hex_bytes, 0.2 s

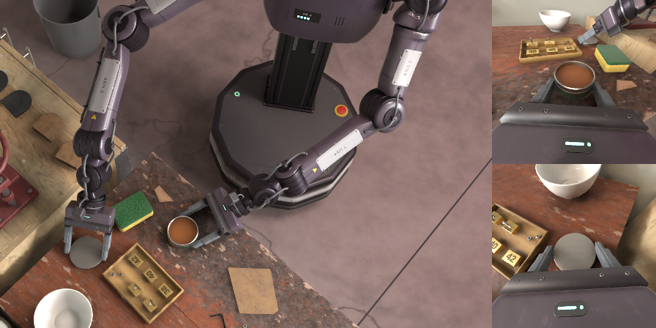R -265 1779 526, -12 71 -69, -98 0 18, 82. L -11 1778 588, -85 37 -38, -41 0 91, 74. Camera 2556, 7 92 40, 100 -7 0

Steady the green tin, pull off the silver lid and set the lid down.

7FB80480280080080017D8058017FC80080080028B
